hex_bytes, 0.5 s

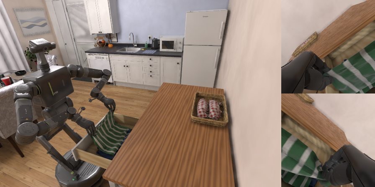R -397 782 867, 30 95 -12, 87 -32 -37, 0, tips 15 37 125, 22 50 126, 4 48 126, -12 47 122, -28 49 110. L -296 765 1112, 30 95 -12, -87 32 37, 0, tips 14 -41 124, 23 -50 126, 5 -49 126, -12 -47 122, -28 -49 109. Base. Camera 1674, -3 48 88, 100 6 0

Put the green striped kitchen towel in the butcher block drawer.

7EF6D68EF7B7804801FFF8008008008008008008008008008008008008008008008089318E68488087FBFFF800800800800800800800800800800800800800800800800800800
